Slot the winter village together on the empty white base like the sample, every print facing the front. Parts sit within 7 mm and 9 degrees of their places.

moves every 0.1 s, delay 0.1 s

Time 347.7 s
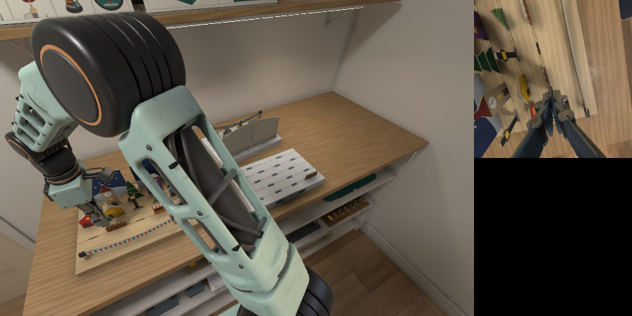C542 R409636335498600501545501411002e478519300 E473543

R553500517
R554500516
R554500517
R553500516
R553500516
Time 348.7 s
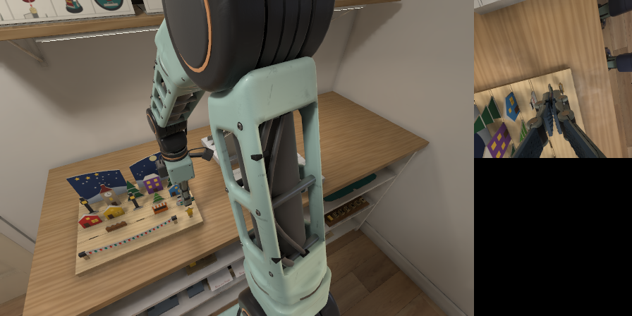C542 R467636353499600500545501411002e504509296 E473543

R553501516
R553501517500499499500
R553501517
R553502517
R552502516500500499500
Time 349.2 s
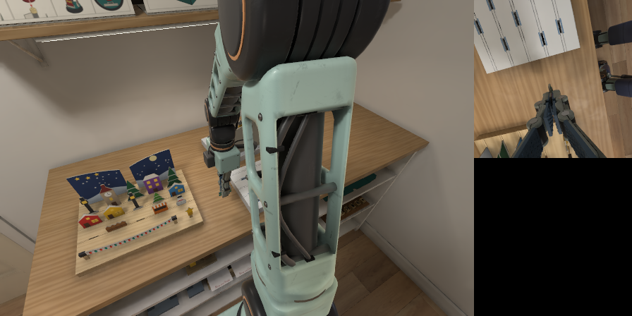C542 R496637362499600500546501411002e511509298 E473543

R553501516
R553501517
R553501517
R554501517
R552502516
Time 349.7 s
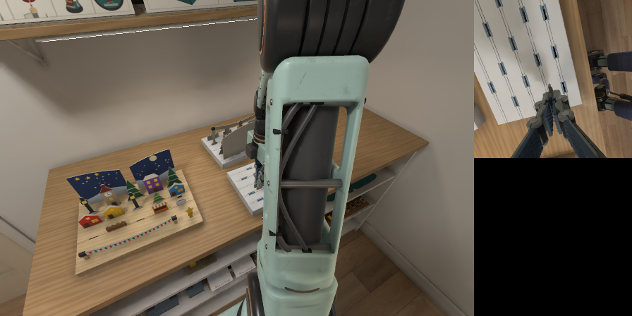C542 R525637371499600500546500411002e518511305 E473543

R550502516
R547502515
R539503512
R530505510e507508514
R519508507
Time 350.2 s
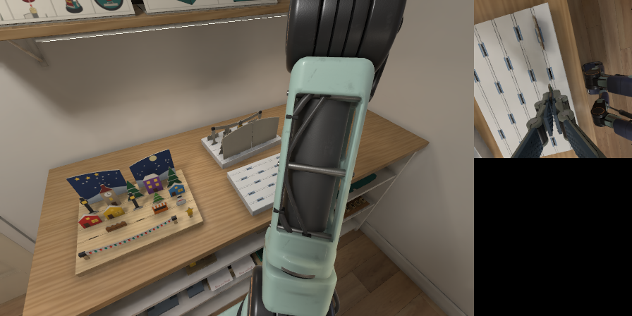C542 R549639379500600500546500411002e525516315 E473543

R508509503
R502506500
R500502500
hold
R500500500500499500500
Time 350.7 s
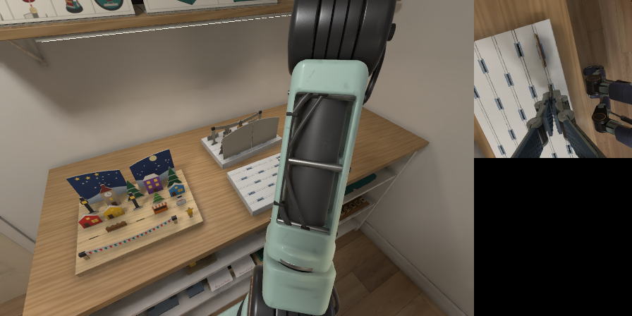C542 R553642380500600500546500411002e526517317 E473543

hold
hold
R500501500
R500502500
R500504500
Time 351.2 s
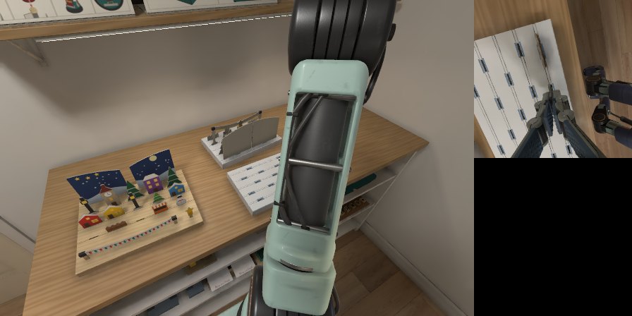C542 R553642380500600500547500412002e526517317 E473543

R500506500
R500509500
R500512500
R500511500
R500510500
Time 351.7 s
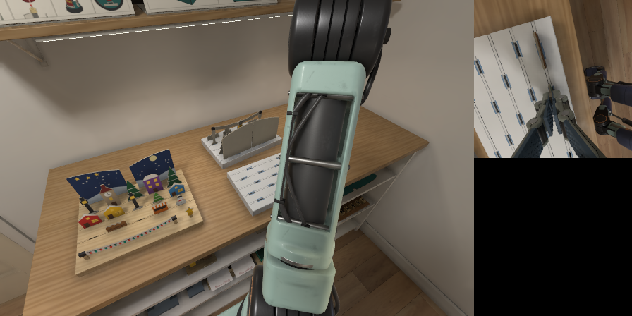C542 R553646380500600500547500412002e527519319 E473543

R500506500
hold
hold
R500500500500500500512
hold
hold
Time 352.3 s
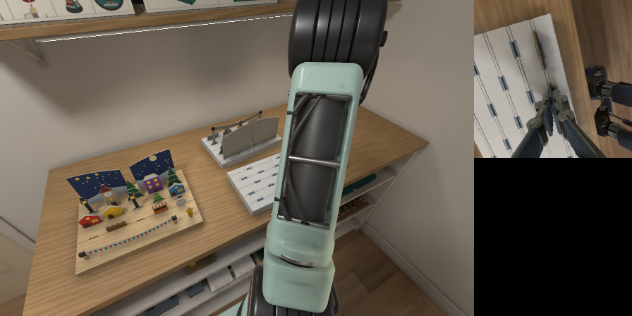C542 R553648380500600500547500412008e527520320 E473543

hold
R500499500
R500495500
R500489500
R500481500
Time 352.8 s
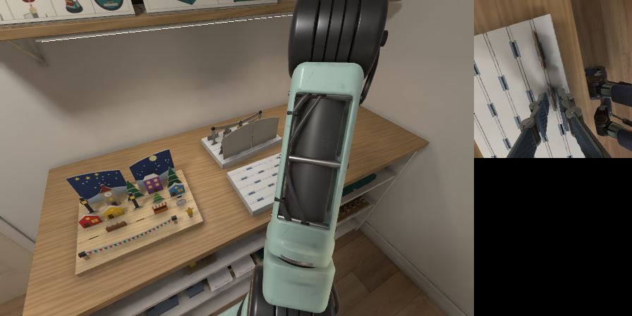C542 R553647380500600500547500412018e527519320 E473543

R499475500
R492478498
R483484496
R472492494
R461497493
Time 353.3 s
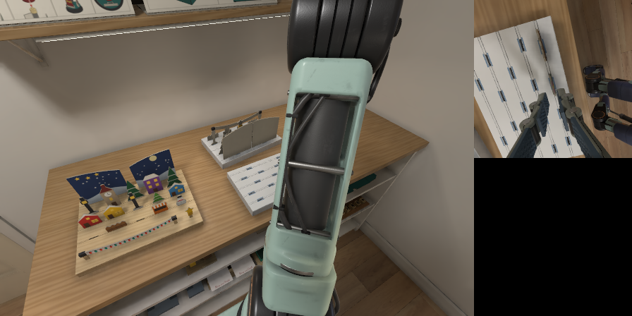C542 R550637379500600500547500412018e524515313 E473543

R453499491
R448499490
R446499489
R446499489
R446499489
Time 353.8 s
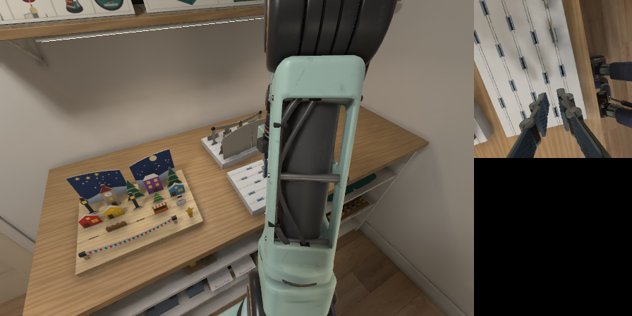C542 R522636374501600500547500412018e515511305 E473543

R445499489
R446499489
R446499489500501501500
R446499489
R446499490500501501500
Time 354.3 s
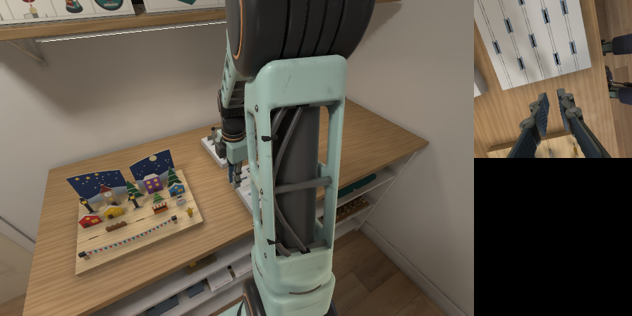C542 R492635368500600501546500411018e508510301 E473543

R445499489
R446499489
R448499490
R453500491
R461502492e483505502
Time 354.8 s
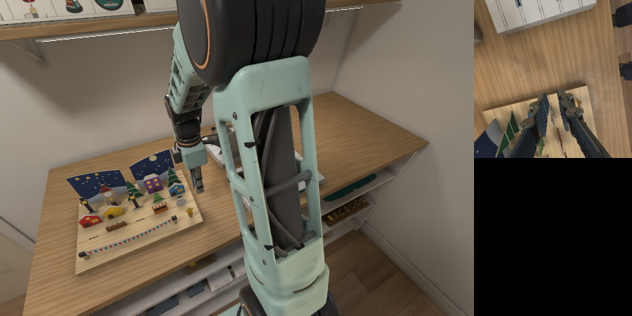C542 R466635363500600501545501411018e501512302 E473543

R469504494500501501500
R481508496
R491509499
R497506500
hold
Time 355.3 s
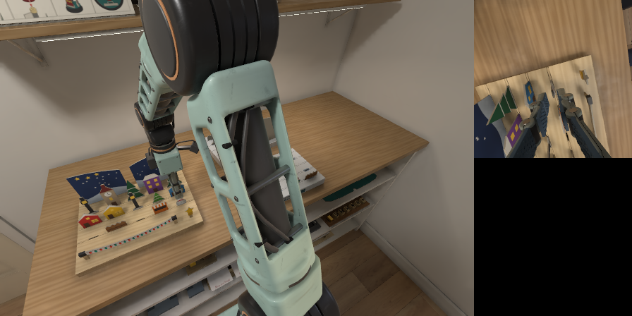C542 R452638360499600500544501410018e493514304 E473543

hold
hold
hold
R501504500
R502508500500499499500
R502514500
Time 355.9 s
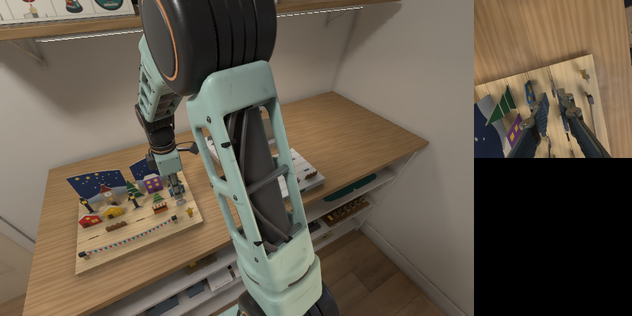C542 R452639360499600500544501410018e493515305 E473543

R500518500
R500516500
R500511500
R500506500
R500503500
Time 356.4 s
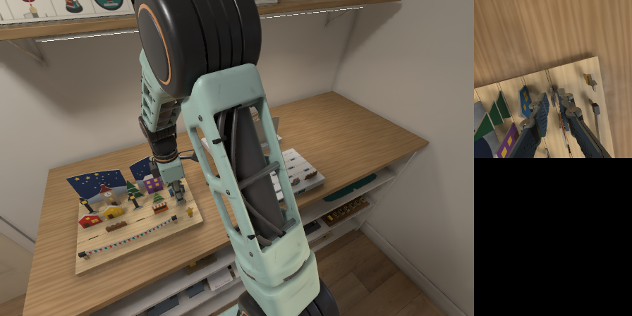C542 R452646360500600500545500411018e491517308 E473543

hold
hold
R500500500500500500482
hold
hold
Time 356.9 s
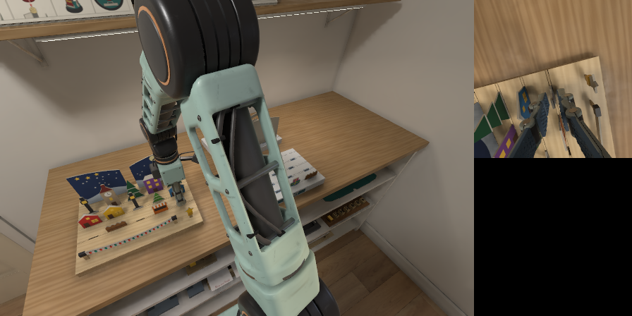C542 R452647360500600500545500411016e490517308 E473543

hold
hold
hold
R500499500
R500494500
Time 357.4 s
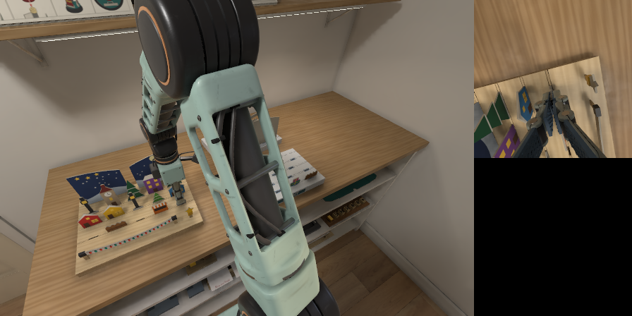C542 R452647360500600500545500411002e490517308 E473543

R500489500
R500482500
R502478500
R512481502
R525487504
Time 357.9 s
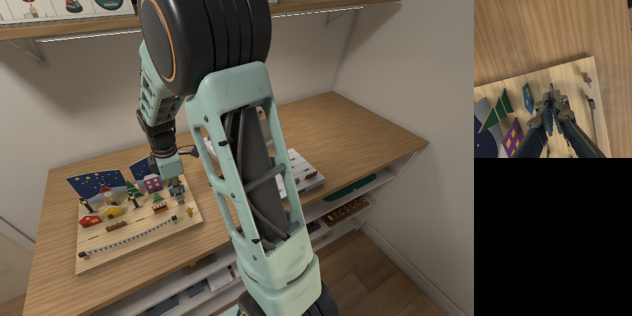C542 R452640360500600501545501411002e493515305 E473543

R538494506
R546498506
R552499507
R554498508
R557499508
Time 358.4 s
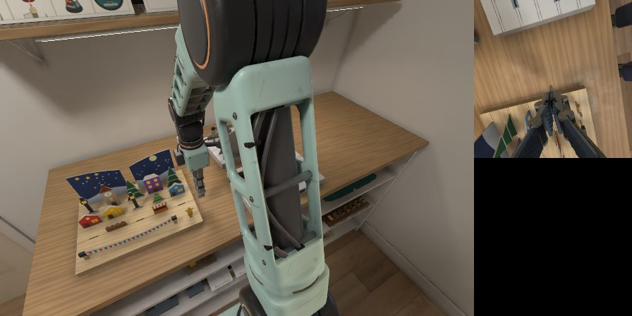C542 R473636363499600501545501411002e503511301 E473543

R557499508
R556499508
R556499508
R557499508500499499500
R556498508
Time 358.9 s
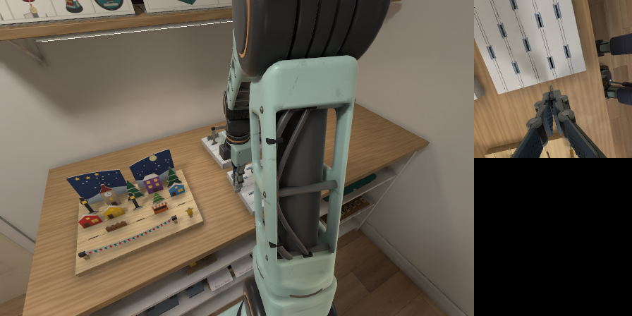C542 R507635368500600500545501411002e513510300 E473543

R554499508
R551499507
R542501506
R532504505
R520508503
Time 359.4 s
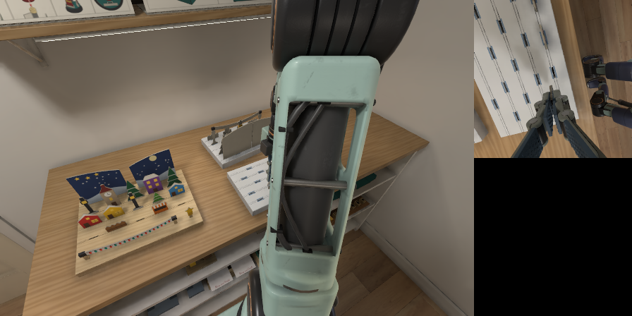C542 R533635371500600500546500411002e520511305 E473543

R510509502
R503506500
R501502500
hold
hold
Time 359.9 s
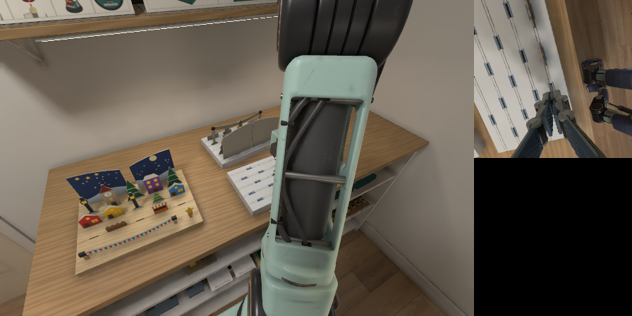C542 R537638372501600500546500411002e520512307 E473543

R499501500
R499502500
R499504500
R500506501
R500509500e497503507
R500511500
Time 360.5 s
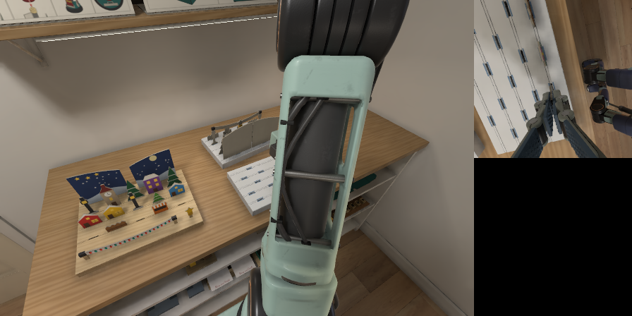C542 R537640372501600500546500411002e520512308 E473543

R499511500
R500509500
R500506500
hold
hold
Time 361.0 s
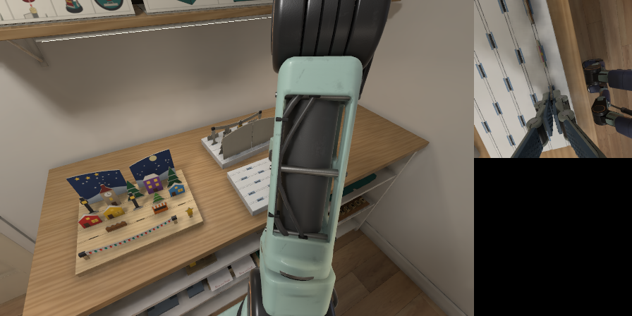C542 R537645372501600500546500411002e520514311 E473543

hold
R500500500500500501512
hold
hold
hold
R500497500
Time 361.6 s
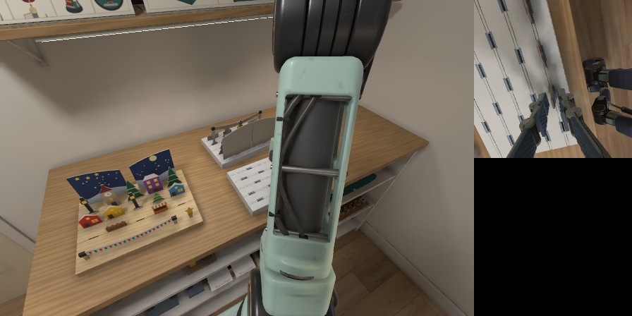C542 R537645372500600500546500411018e520514311 E473543

R500493500
R500485499
R500478499
R497476499
R490481498
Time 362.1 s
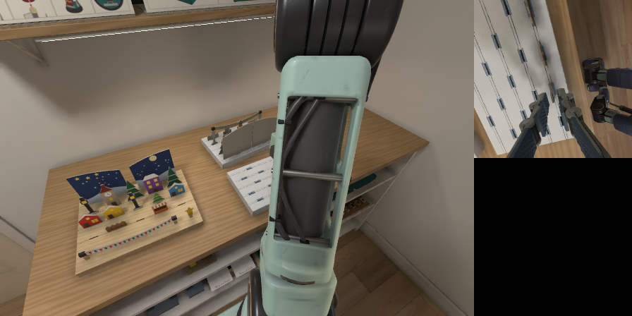C542 R537639372500600500546500411018e520512307 E473543

R480488495
R470495492
R461499489
R454501488
R449501486
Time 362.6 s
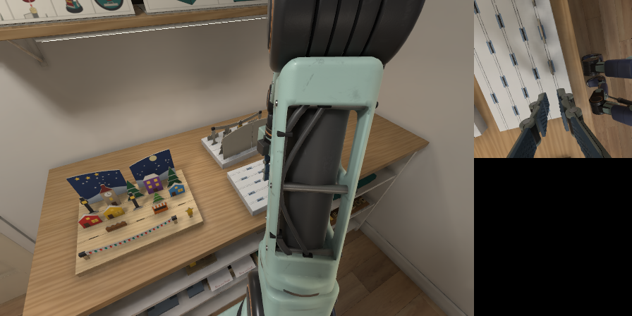C542 R525633369500600501546501411018e517509300 E473543

R447501486
R448502486
R449502486500500500500
R448501486
R447501486
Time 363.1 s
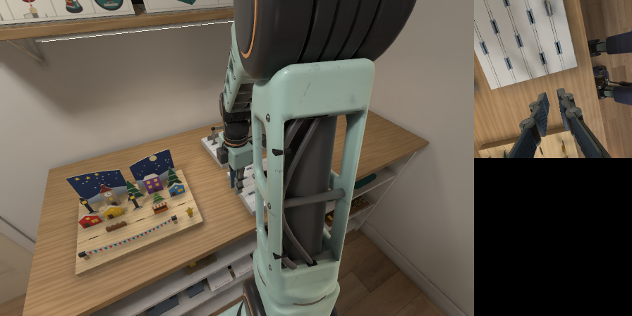C542 R497634361500600501546500411018e511508295 E473543

R447502486
R447502486499501501500
R447501486
R448501486
R449502486
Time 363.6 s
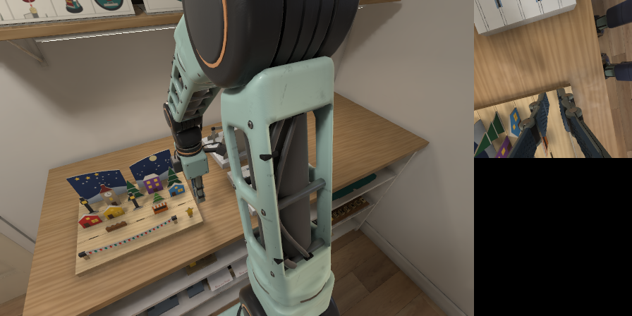C542 R465635353500600500545500411018e502510296 E473543

R447503486
R447503486
R448503486
R449504486501500500500
R448505487e471512503
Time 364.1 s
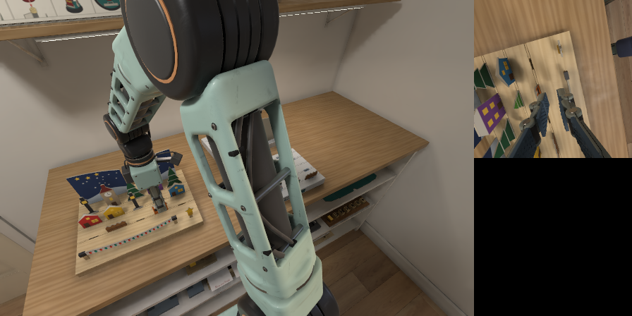C542 R439636346500600500545500411018e492513300 E473543

R449505486e470514503
R452504487e473514503
R457505489e476514503
R467507492e480512503
R478508494e485509503
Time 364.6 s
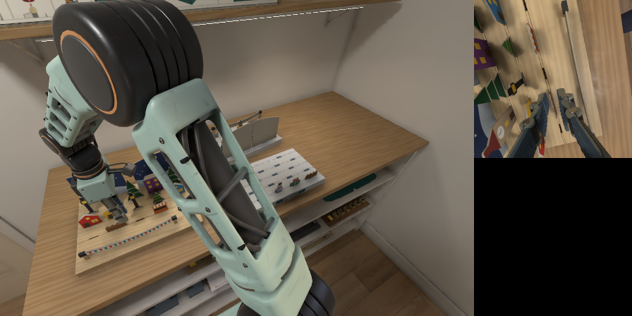C542 R411639339501600501545500411018e474522302 E473543

R488509497e491506502
R494508499
hold
R500501500
hold
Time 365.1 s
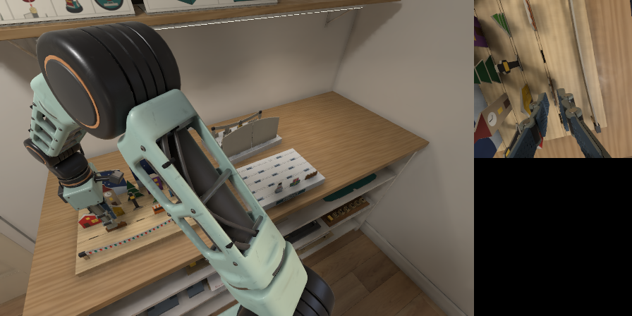C542 R406642337500600501545500411018e471524303 E473543

hold
R500503500500500501500
R500507501
R500512501
R500516500
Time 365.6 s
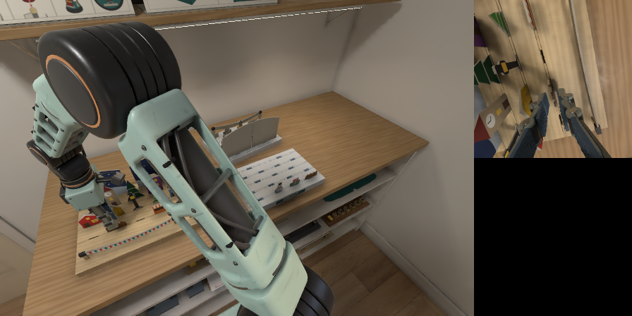C542 R406644337499600501545501411018e470525303 E473543

R500514500
R500510500
R500505500
R500503500
hold
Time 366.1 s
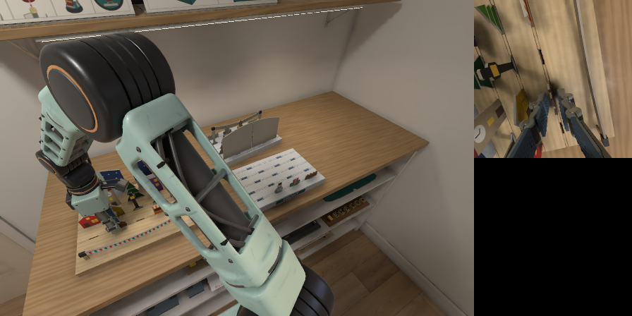C542 R406650337499600501545501411018e469527305 E473543

R500500500499500500482
hold
hold
hold
hold
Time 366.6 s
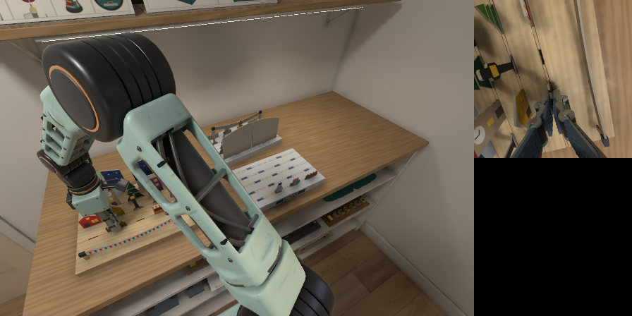C542 R406650337499600500545500411002e469527305 E473543

hold
R500497500
R500493500
R500486500
R500478500
